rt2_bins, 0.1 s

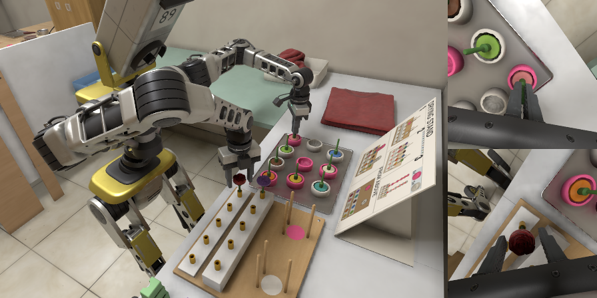R 294 108 889, 1 -1 -100, 56 83 0, 54. L 300 480 866, 0 0 -100, -64 76 0, 5. Base. Camera 655 -426 1489, -49 63 -60, 81 59 -4

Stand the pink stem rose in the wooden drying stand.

0 128 128 129 128 128 128 130 128 128 129 128 128 128 241 128 128 128
